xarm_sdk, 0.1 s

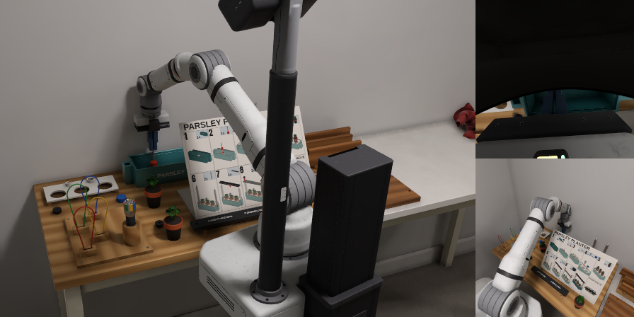R 746 48 105, 0 0 -100, -17 -98 0, 4. Base. Camera -875 784 984, 74 -49 -46, -55 -84 3
arm.set_servo_cartesian([745.7, 47.6, 104.8, 179.8, -0.3, -10.1])
arm.set_gripper_position(28)
base.move(0.0, 0.0, 0.0)

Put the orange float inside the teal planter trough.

arm.set_servo_cartesian([745.9, 47.7, 92.2, 179.9, -0.8, -10.1])
arm.set_gripper_position(0)
